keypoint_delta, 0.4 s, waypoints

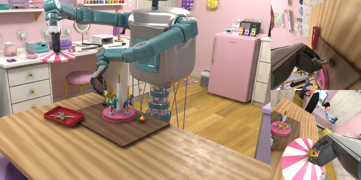R -377 271 1377, 0 100 0, 20 0 -98, 22, tips 15 24 124, 23 62 126, 6 60 126. L -158 497 1404, 46 77 -45, 70 0 71, 10, tips 15 -33 124, 24 -58 126, 6 -59 125. Base. Camera 587, 1 33 95, 100 -2 0

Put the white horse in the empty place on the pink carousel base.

R500499499504501486498501514t502522493i498487495m500490496 L518471500491500492505500506t502484494i498510496m500507497 B499500500
